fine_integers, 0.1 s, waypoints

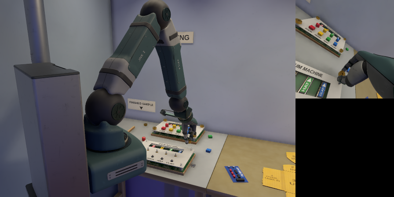R 524 119 76, 0 0 -100, 98 21 0, 7, tips 16 31 125, 15 61 125, 7 44 63. Base. Camera -223 -601 550, 56 79 -26, 81 -58 -1
52411,11906,7635,-19705,-24466,-84,669,1552,3078,12456,1538,6120,12538,677,4373,6326,0,0,0

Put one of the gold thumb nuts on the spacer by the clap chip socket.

51877,9823,6826,-20130,-24119,-83,0,1643,4530,12052,1733,4746,12059,676,4452,6292,-3,0,0
